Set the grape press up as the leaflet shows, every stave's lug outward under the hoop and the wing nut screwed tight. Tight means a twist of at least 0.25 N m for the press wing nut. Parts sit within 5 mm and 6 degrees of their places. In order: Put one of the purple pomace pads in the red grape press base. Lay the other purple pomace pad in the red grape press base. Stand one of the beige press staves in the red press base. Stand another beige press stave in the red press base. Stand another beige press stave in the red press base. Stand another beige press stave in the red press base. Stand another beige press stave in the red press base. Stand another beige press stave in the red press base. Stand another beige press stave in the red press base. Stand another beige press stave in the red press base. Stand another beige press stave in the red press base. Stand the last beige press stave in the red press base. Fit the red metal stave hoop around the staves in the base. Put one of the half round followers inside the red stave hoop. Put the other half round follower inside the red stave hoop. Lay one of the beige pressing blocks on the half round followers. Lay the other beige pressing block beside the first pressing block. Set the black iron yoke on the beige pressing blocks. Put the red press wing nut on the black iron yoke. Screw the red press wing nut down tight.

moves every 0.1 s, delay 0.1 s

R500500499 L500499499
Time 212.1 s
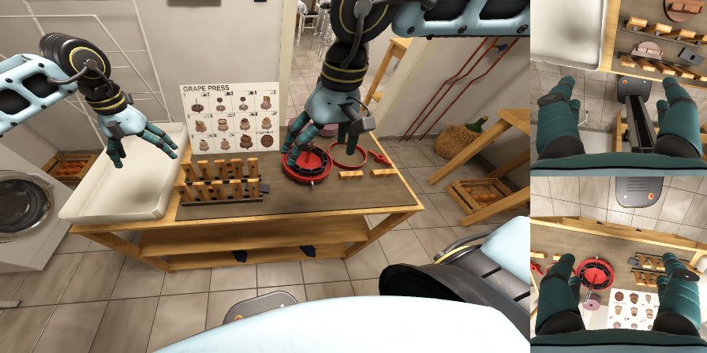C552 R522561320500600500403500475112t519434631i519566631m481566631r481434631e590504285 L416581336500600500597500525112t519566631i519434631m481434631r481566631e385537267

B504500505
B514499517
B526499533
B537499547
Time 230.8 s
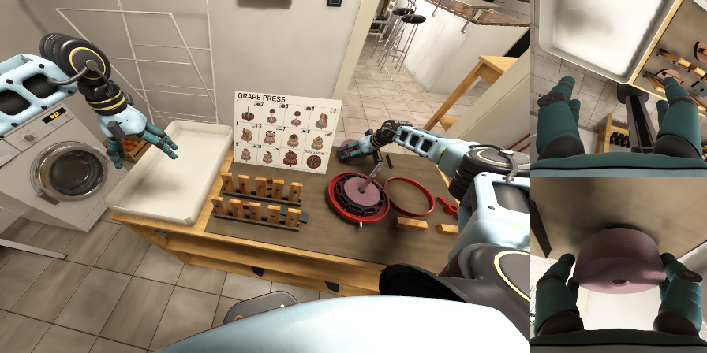C552 R597638398490588546402500480107t519438631i519561631m481568629r481433630e597562301 L416581336500600500597500525112t519566631i519434631m481434631r481566631e385538267

Rt500518504i500473505m500467506r500533506
Rt500531504i500451501m500445503r500554503
R500498499t499536502i500445497m500439499r500560499
R500489498t499533502i500447497m500441500r500559499e502491501
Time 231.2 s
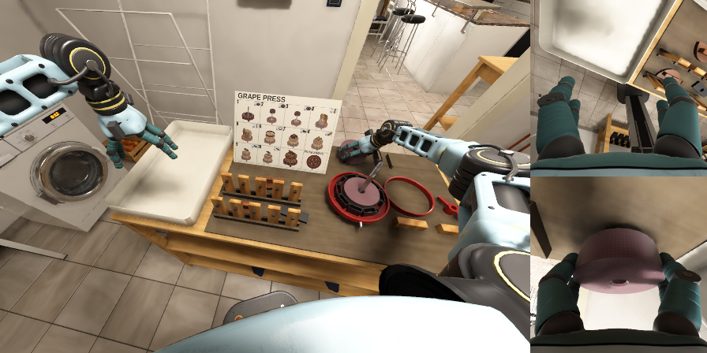C552 R597638398490588546402500480101t519441632i519558632m481565630r481435631e597562301 L416581336500600500597500525112t519566631i519434631m481434631r481566631e385538267

R499476496i500449498m500443500r500557500e508484496
R497458488501498500500t499531502i500450498m500445500r500555500e520478483
R494446476500496500500t499530502i500452499m500446501r500554501
R491438463500493500500r500553501
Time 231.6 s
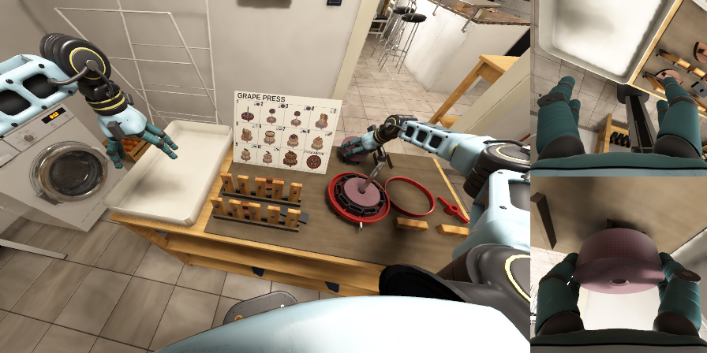C552 R596628394490588546402500478101t519441632i519558632m481565630r481435631e603555295 L416581336500600499597500525112t519566631i519434631m481434631r481566631e384537266

R489437455500491500500t499529503i500453500m500447502
R489438451500490501500i500454500m500448502r500552502
R488440449500489501500
R488441449500489501500
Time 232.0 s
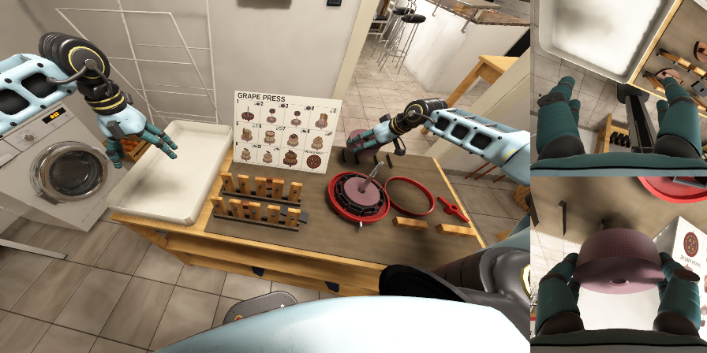C552 R593608380486588545405501468101t519441632i519558632m481565630r481435631e613550280 L416581336500600499597500525112t519566631i519434631m481434631r481566631e384537267

R487441448500489500500t499530502i500452499m500446501r500554501
R487441448500489500500
R487442446500489500500
R486450442499488501500
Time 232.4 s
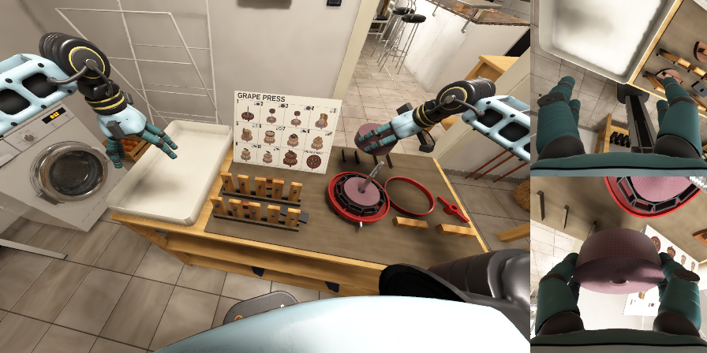C552 R589589363481588543410501457101t519441632i519558632m481565630r481435631e618549265 L416581336500600499597500525112t519566631i519434631m481434631r481566631e384537267

R486460438499487501500e504505459
R486477438499487500500e503508457
R487492444499488500500e501510458
R490504459e499508470
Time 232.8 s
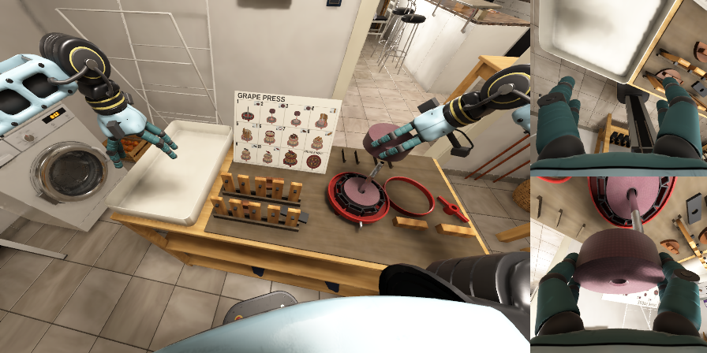C552 R584580342474588540417501444101t519441632i519558632m481565630r481435631e619551251 L416581336500600499597500525112t519566631i519434631m481434631r481566631e385537267

R493509475499495501500
R497509488
hold
R499501497500499500500
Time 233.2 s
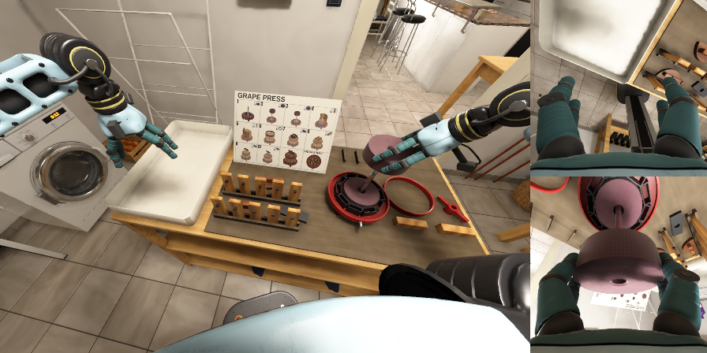C552 R583584338473588538419500442101t519441632i519558632m481565630r481435631e619553246 L416581336500600499597500525112t519566631i519434631m481434631r481566631e385537267

hold
hold
hold
hold
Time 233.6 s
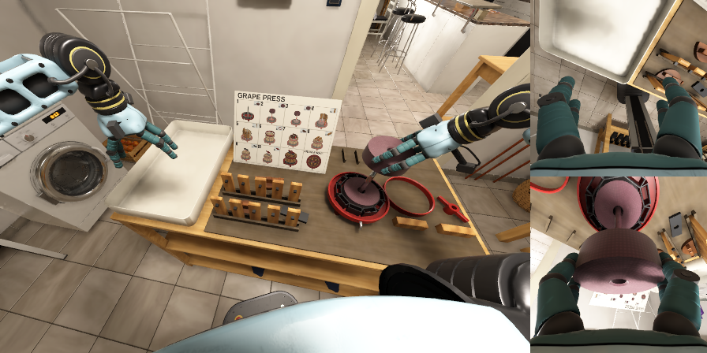C552 R583584338473588538419500441101t519441632i519558632m481565630r481435631e618553245 L416581336500600500597500525112t519566631i519434631m481434631r481566631e385537267

Ri501453499
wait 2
R499506499
R500514499500500500500
R500522499
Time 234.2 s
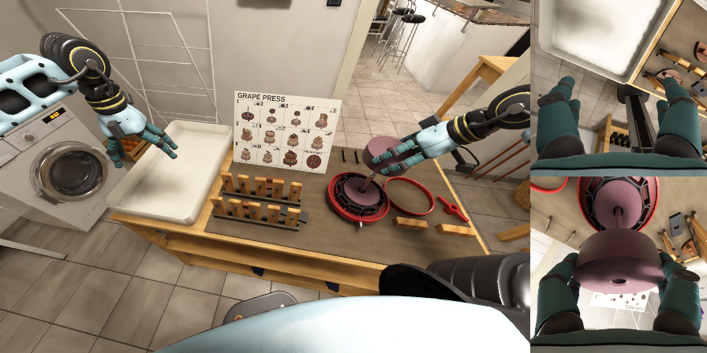C552 R583586338473588538419500441101t519441632i519558632m481565630r481435631e619552245 L416581336500600500597500525112t519566631i519434631m481434631r481566631e385537267

R500527498
R499535498
R499544498e499501499
R499550498e500500500
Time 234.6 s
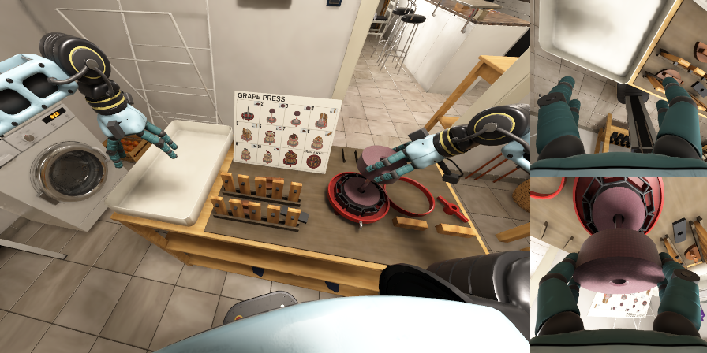C552 R583598339473588538419500441101t519441632i519558632m481565630r481435631e618552244 L416581336500600500597500525112t519566631i519434631m481434631r481566631e385537267

R499553498e500500504
R499553497e500500507
R499549497e501499508
R500539497e501499508
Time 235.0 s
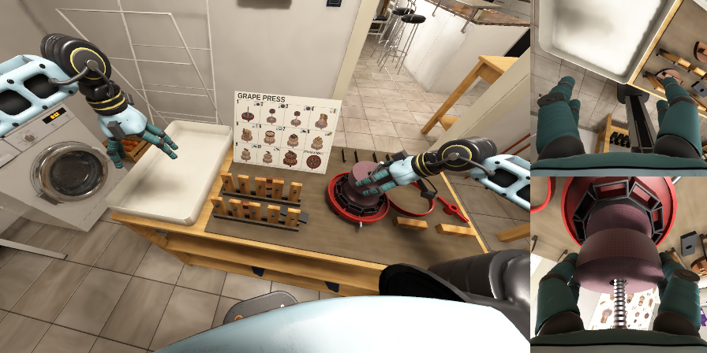C552 R583618339472588538419500441101t519441632i519558632m481565630r481435631e618552245 L416581336500600500597500525112t519566631i519434631m481434631r481566631e384537267

R500528497e500502508
R500515498e500502506
hold
Ri501454499m501446501r501554501
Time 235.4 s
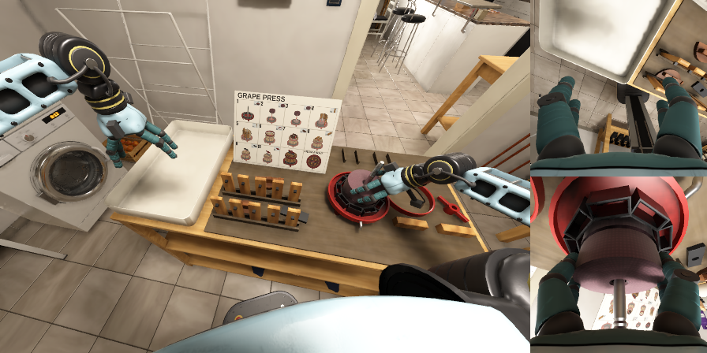C552 R583623339473588538419500441101t519441632i519558632m481565630r481435631e619552247 L416581336500600500597500525112t519566631i519434631m481434631r481566631e384537267

R499499498
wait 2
Rt499515503i500477503m500473505r500527505
Rt500501500i500501500m500501500r500501500
R499498499t500498500i500502500m500502500r500498500
R499495498t500496500i500504500m500504499r500496499
R501486496t500489496i500510496m500508495r500491495
R502474494t499487495i500513495m500508496
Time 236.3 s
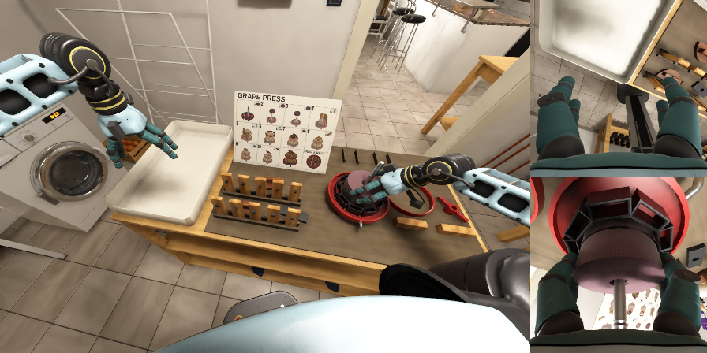C552 R583622338473588538419500441109t520437632i519562632m481569629r481431630e619552246 L416581336500600500597500525112t519566631i519434631m481434631r481566631e384537267

R502458493t499491496i500510496m500504498r500496498
R499447495499498499500t499510502i500491501m500494504r500507504
R489447501497495498500i500486503m500487505r500511505e501501507
R478456508495491497500t500511503m500486504r500513504
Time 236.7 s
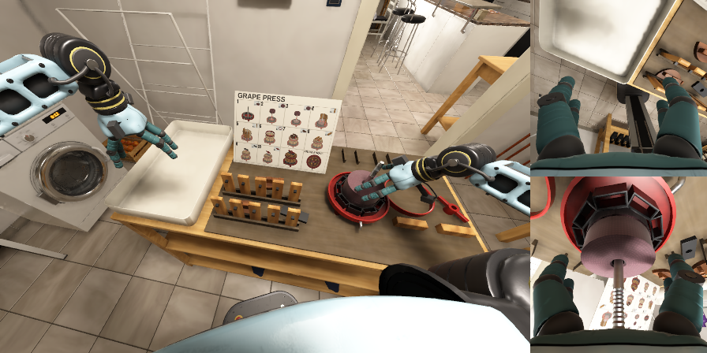C552 R583609337473589537419500441112t519433629i519567630m481572628r481428628e618552243 L416581336500600500597500525112t519566631i519434631m481434631r481566631e385538268

R468469514494488495500t500513501i500488501m500487502r500511502
R462479516494487494500t500513500i500487500m500487500r500514500
R458488515494486494500t500512500i500488500m500488500r500513500
R456493512494485493500t500512500i500488500m500488500r500512500
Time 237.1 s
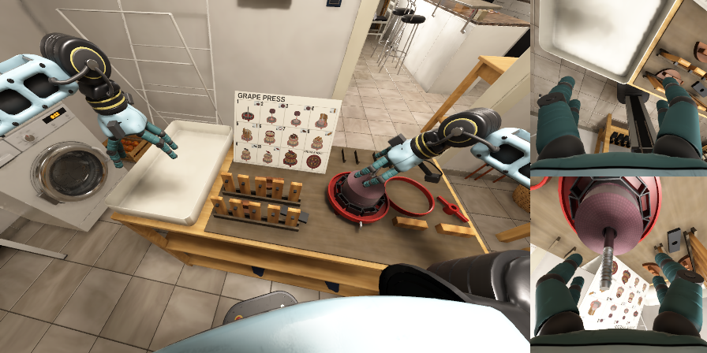C552 R574599341474592528428500431086t519449631i519552631m481556631r481444631e619551258 L416581336500600499597500525112t519566631i519434631m481434631r481566631e385538267

R455498510494484493500t500512500i500488500m500488500r500512500
R454502508494484493500t500512500i500488500m500488500r500513500
R454504506494484492500t500512500i500488500m500488500r500512500
R454506504495485492500t500512500i500488500m500488500r500512500
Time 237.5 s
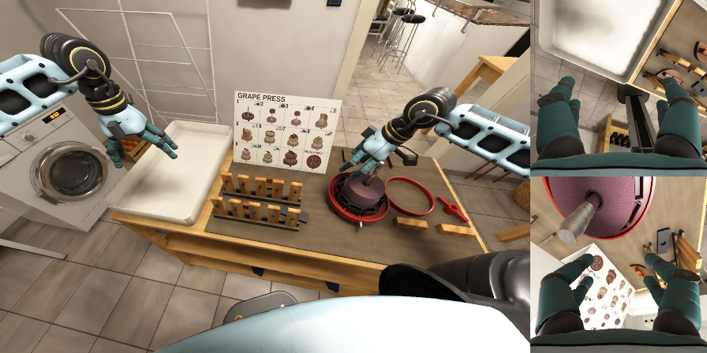C552 R559599345478596516441500419059t519463631i519539631m481542631r481458631e615549275 L416581336500600500597500525112t519566631i519434631m481434631r481566631e385537267

R454506501495485492500t500512500i500488500m500488500r500512500
R454506498496485492500t500511500i500488500m500488500r500512500
R453506495496484492500t500505500i500495500m500488500r500512500e471495544
R454506493497484491500t500504500i500494500m500493500r500510500e469494542
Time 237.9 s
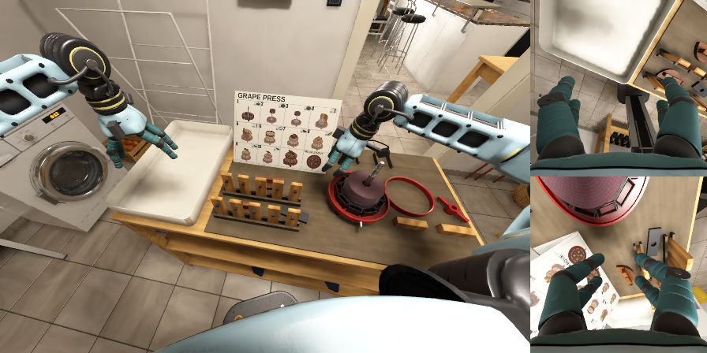C552 R542602345486599506458500409031t519478631i519525631m481527631r481472631e607548290 L416581336500600500597500525112t519566631i519434631m481434631r481566631e385537267

R455506491497485491500i500496500m500495500r500505500
R456508489497485491500i500498500r500501500
R459513488498486492500t500506499i500492498m500491498r500507498
R464519488498488493500t500501500i500499500m500498500r500502500
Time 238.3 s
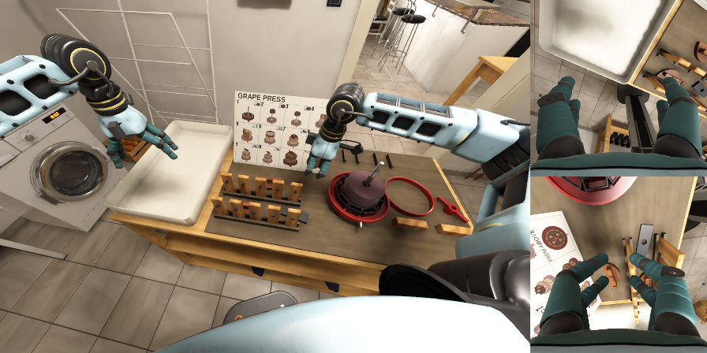C552 R530604343495600502473500404026t519480631i519522631m481523631r481477631e597547303 L416581336500600500597500525112t519566631i519434631m481434631r481566631e385538267

R475520490499492496500t500499500m500499500
R485518493500495498500
R494513496
R498507498500499500500
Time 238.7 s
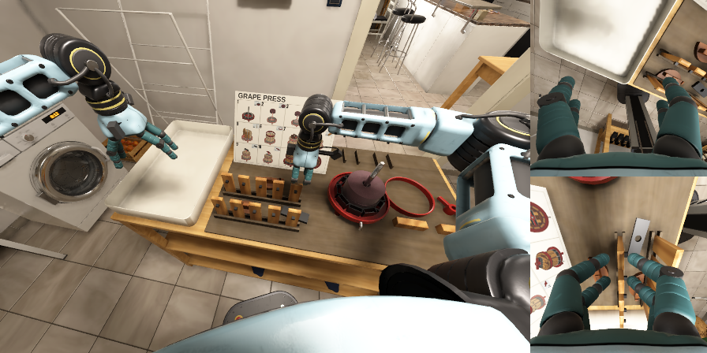C552 R522610340500600500482500402024t519480631i519520631m481520631r481480631e591549307 L416581336500600500597500525112t519566631i519434631m481434631r481566631e385537267

hold
hold
hold
hold
hold
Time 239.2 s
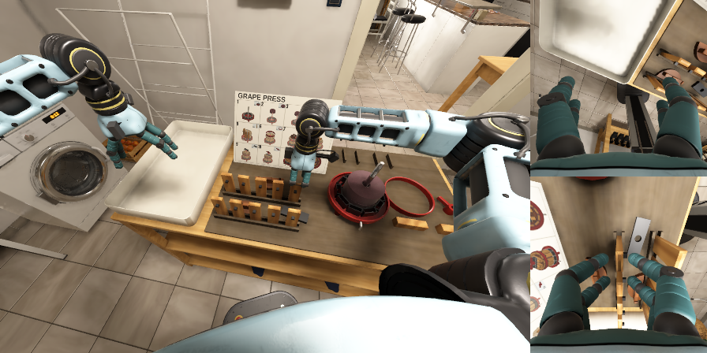C552 R521612340500600500482500402025t519479631i519520631m481520631r481480631e591549308 L416581336500600500597500525112t519566631i519434631m481434631r481566631e385538267

R501500499
hold
R501500499
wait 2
R500510498t500502499i500496499m500497499r500503499
R500521498t500507498i500490497m500490497r500510497
R501526498t500503499i500495499m500496499r500504499
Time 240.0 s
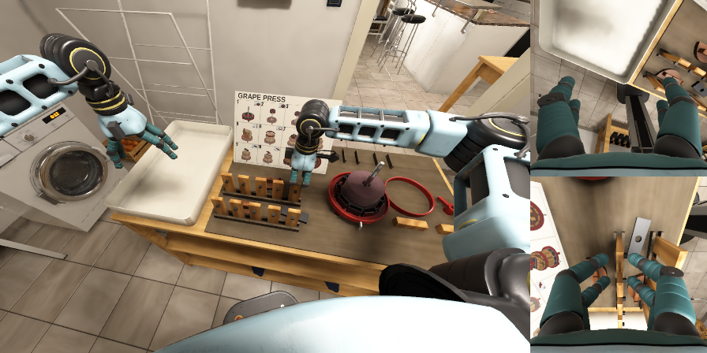C552 R521613340500600500482500402023t519480631i519519631m481519631r481481631e591550308 L416581336500600500597500525112t519566631i519434631m481434631r481566631e385538267

R501523498t500506498i500491497m500491497r500509497
R501514498t500502502i500499502m500499502r500501502
R500507498i500499502m500499502r500501502
Rt500501502i500504502m500505502r500495502
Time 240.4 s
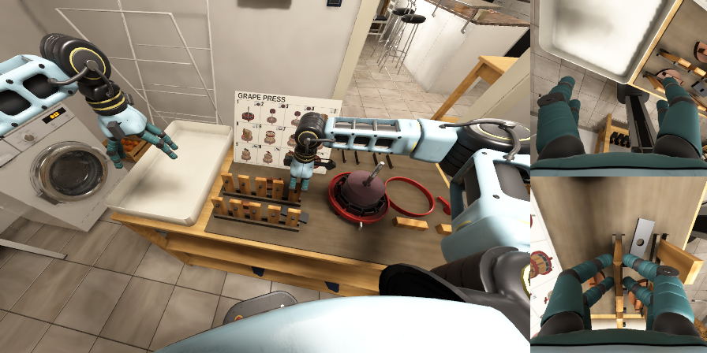C552 R522621339500600500482500402011t519486631i519513631m481514630r481486630e590552308 L416581336500600500597500525112t519566631i519434631m481434631r481566631e385538267

Rt500505500
Rt500506500i500503500
Rt500506500
hold
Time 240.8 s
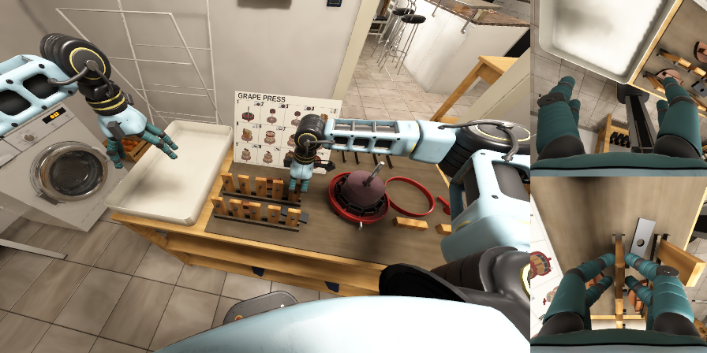C552 R522621339500600500482500402010t519490632i519517631m481518631r481482631e590552308 L416581336500600500597500525112t519566631i519434631m481434631r481566631e385538267

Rt500504498i500490497m500492498r500508498
Rt500507495i500482493m500484494r500516494
R500497499t500511494i500477490m500479492r500520492
R501487498t500512493i500480491m500485493
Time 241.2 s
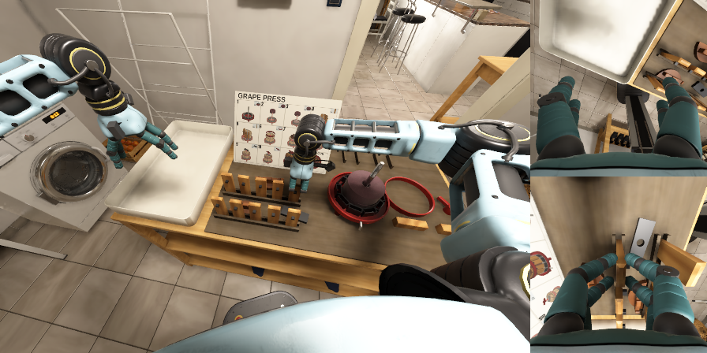C552 R522621339500600500482500402007t519491631i519514631m481513630r481489629e590552308 L416581336500600500597500525112t519566631i519434631m481434631r481566631e385538267

R504474496500498500500i500482492m500487494r500513494
R516461488500491500500
R531454478500483500500
R549453469500473500500
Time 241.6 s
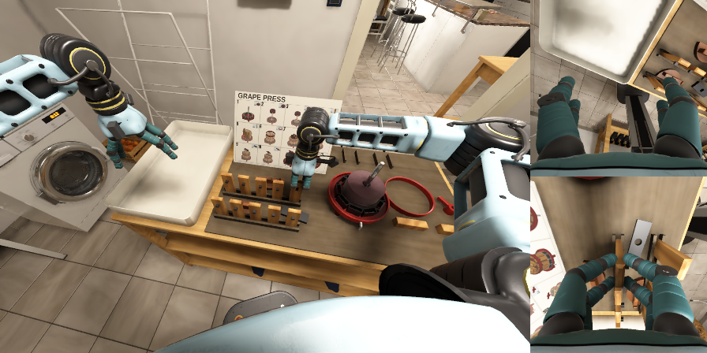C552 R524612337500600500487500401006t519491630i519513631m481512630r481489629e596549304 L416581336500600499597500525112t519566631i519434631m481434631r481566631e385538267

R563457464500466499500
R572460466500461499500
R576461471499459499500
R579461479499457499500
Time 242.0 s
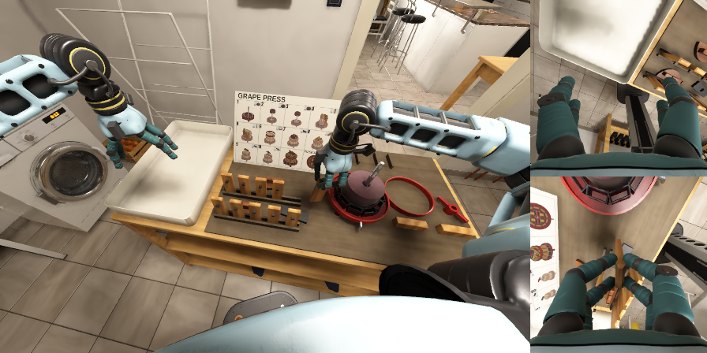C552 R547596327499600502530502405006t519491630i519513631m481512630r481489629e611547284 L416581336500600500597500525112t519566631i519434631m481434631r481566631e385538267

R581463487499456499500
R583470497499454498500e515510448
R585480506499453498500e508510460
R586490517499454498500e504508475
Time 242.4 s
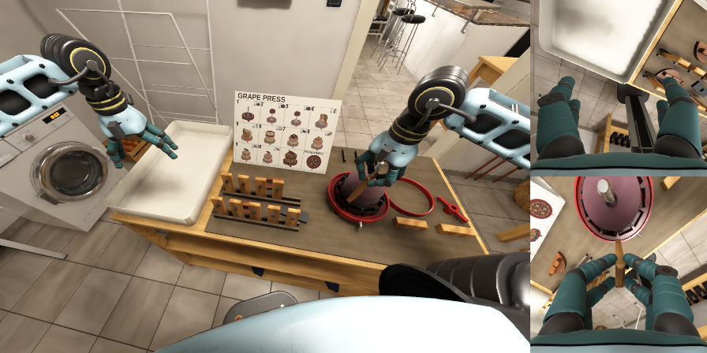C552 R571586324499600501568502427006t519491630i519513631m481512630r481489629e618550264 L416581336500600500597500525112t519566631i519434631m481434631r481566631e385538268

R584499524499456499500e501504488
R573511527500462499500e499502498
R558521525500469498500
R539523519501479498500
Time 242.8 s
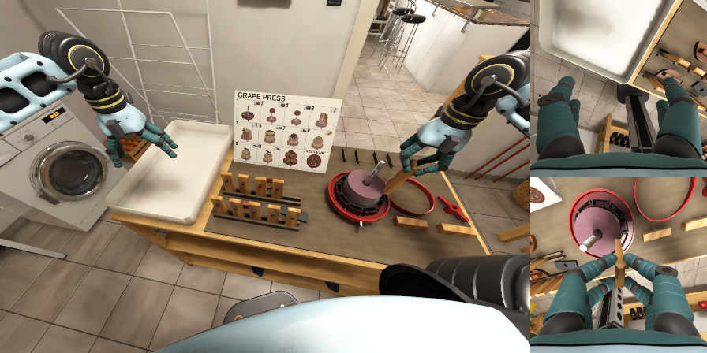C552 R596587332498600500594501466006t519491630i519513631m481512630r481489629e618551261 L416581336500600500597500525112t519566631i519434631m481434631r481566631e384537267

R523521511501488498500
R510513504
R504507501
R501502499501499499500
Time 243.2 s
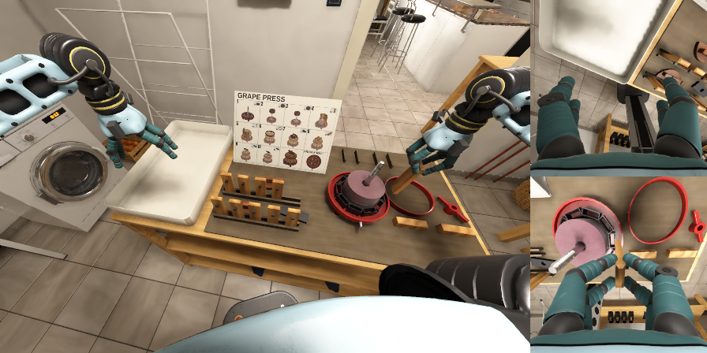C552 R605594336500600500598500480006t519491630i519513631m481512630r481489629e618551262 L416581336500600500597500525112t519566631i519434631m481434631r481566631e384537267

hold
hold
hold
hold
hold
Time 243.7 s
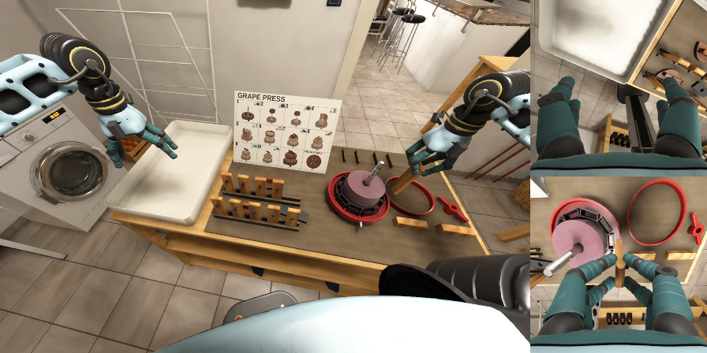C552 R605594336500600500598500481006t519491630i519513631m481512630r481489629e618551261 L416581336500600500597500525112t519566631i519434631m481434631r481566631e385537267

R498499498
hold
hold
R499499499
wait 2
R491504501499498499500
R484511503498497497500
R481518504498496497500
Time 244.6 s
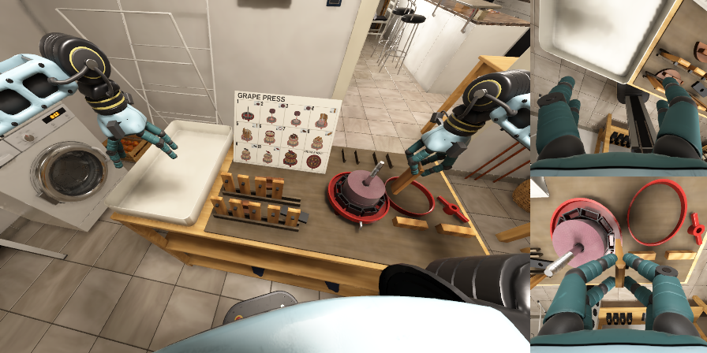C552 R602595337501600499598499483006t519491630i519513631m481512630r481489629e618551263 L416581336500600500597500525112t519566631i519434631m481434631r481566631e384537267

R484523503
R490523501
R495521499500499499500t500511495i500481491r500514493
R498520498
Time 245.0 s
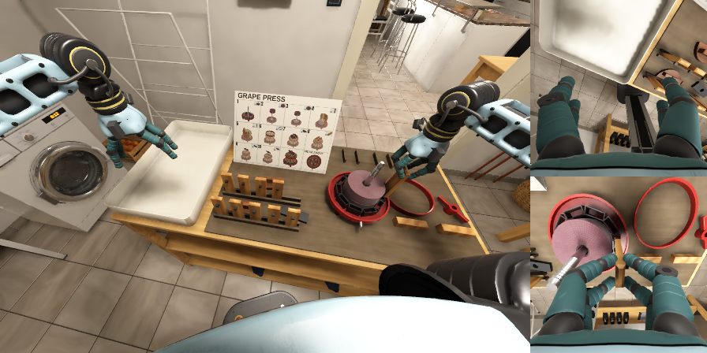C552 R599603338503600498599496485006t519491630i519513631m481512630r481489629e618550265 L416581336500600500597500525112t519566631i519434631m481434631r481566631e385537267

R499520499
R499519499
R499517499
R499510499
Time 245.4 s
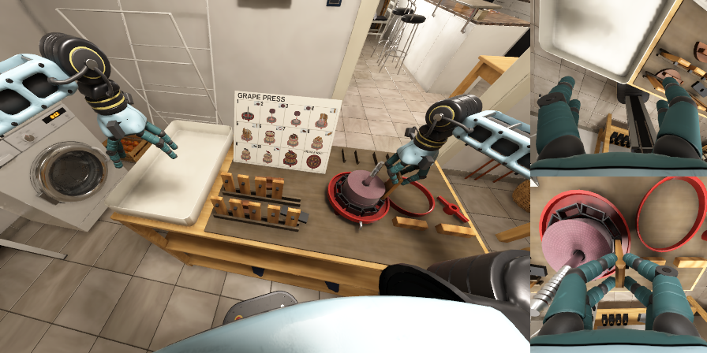C552 R599609338504600498599496485006t519491630i519513630m481512630r481489629e618550265 L416581336500600500597500525112t519566631i519434631m481434631r481566631e385537267

hold
hold
hold
hold
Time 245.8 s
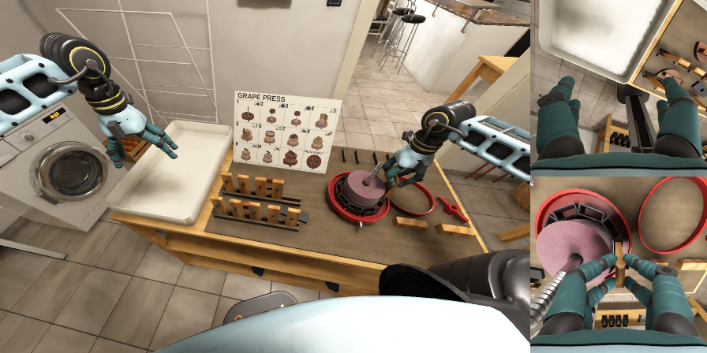C552 R599611338504600498599496485006t519491630i519513631m481513630r481489629e618550266 L416581336500600500597500525112t519566631i519434631m481434631r481566631e385537267

Rt500508497i500486494m500490496r500510496
Rt500503499i500495498m500497499r500503499
Rt500499500i500501500m500501500r500499500
R499496498t500497500i500503500m500503500r500497500
R498486498t500495500i500505500m500505500r500495500
R495472498500498500500t500490500i500507500m500508500r500491501
R488453496500494500500i500504500m500505500r500493501
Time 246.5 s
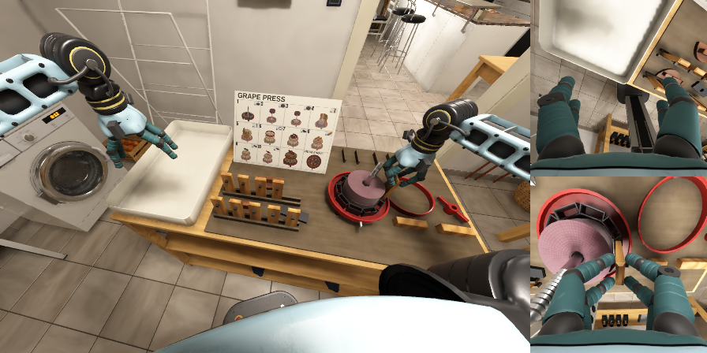C552 R598606338504600498599496486020t519483631i519520631m481519630r481483630e618550265 L416581336500600499597500525112t519566631i519434631m481434631r481566631e384537267

R478441493500488500500m500503500r500496501
R460441488500479501500m500500501r500498501
R444452483500470501500m500500501
R429476479500462501500
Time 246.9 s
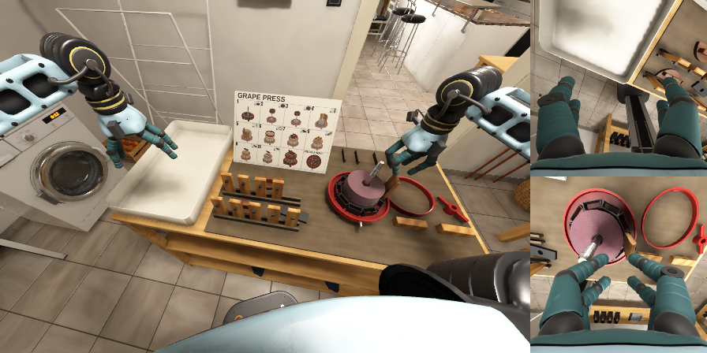C552 R587589335503600500600497506025t519479631i519520631m481520631r481480631e617549267 L416581336500600500597500525112t519566631i519434631m481434631r481566631e385537267

R420498476499457501500
R416514475499455501500
R414522474499454502500
R414525474499454502500t500500501e481494545 Le501500501
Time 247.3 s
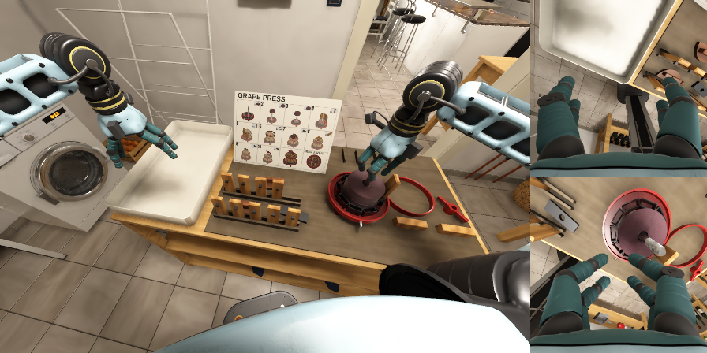C552 R558592327503600501582496558025t519479631i519520631m481520631r481479631e615548276 L416581336500600500597500525112t519566631i519434631m481434631r481566631e385537267

R414526474498454503500
R415526474499454502500
R417527474499455502500
R426529477499460502500
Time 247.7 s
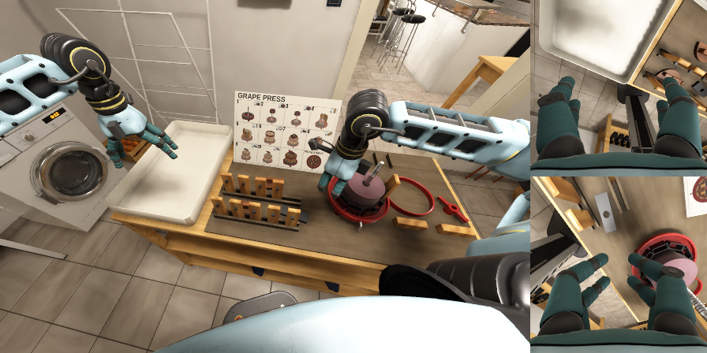C552 R534600320502600501548498588025t519479631i519520631m481520631r481479631e604546295 L416581336500600500597500525112t519566631i519434631m481434631r481566631e385538267

R439531480498467502500e458503544
R459529486499477502500
R477524491
R490516495500494502500
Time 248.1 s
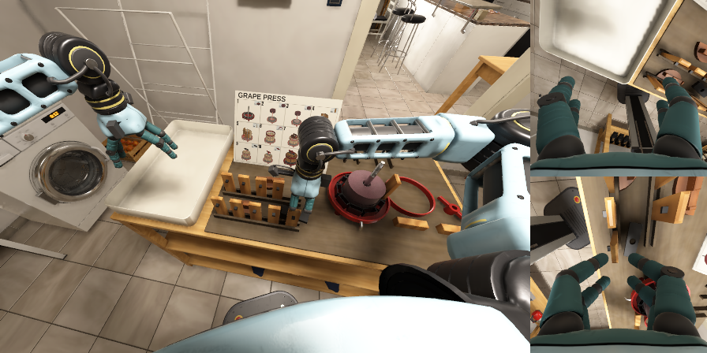C552 R518609315502600500520499598025t519479631i519520631m481520631r481479631e593547306 L416581336500600500597500525112t519566631i519434631m481434631r481566631e385537267

hold
hold
hold
hold
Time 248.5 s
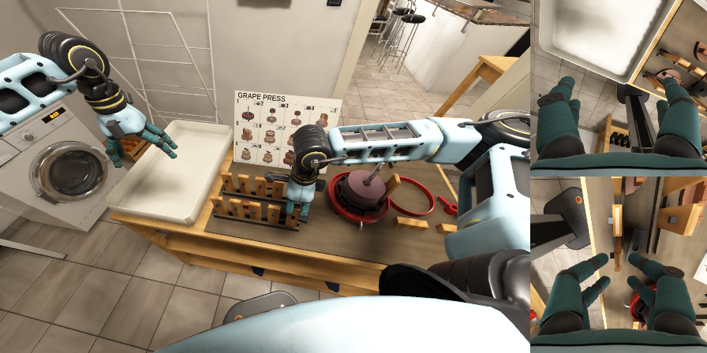C552 R517611315500600500518500598025t519479631i519520631m481520631r481479631e592548307 L416581336500600500597500525112t519566631i519434631m481434631r481566631e385537267

hold
R500500499
R501501499
hold
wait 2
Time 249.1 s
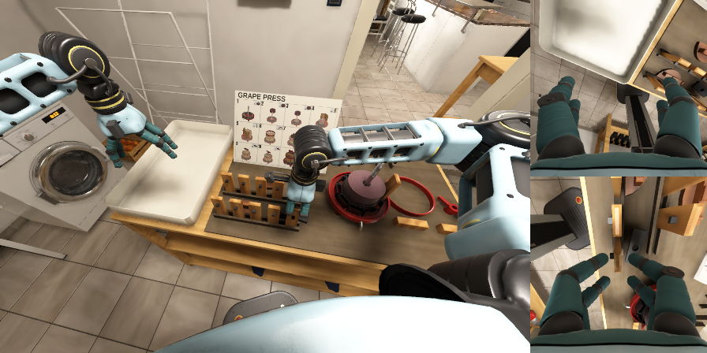C552 R517611315500600500518500598025t519479631i519520631m481520631r481479631e592548307 L416581336500600500597500525112t519566631i519434631m481434631r481566631e385537267

R501511499t500502500m500499500
R501521498t500505498i500494498m500493498r500506498
R501525498t500501500i500500501m500499500r500501500
R501522498t500505498i500494498m500493498r500507498
R501514499t500503501i500498501m500497501r500502501
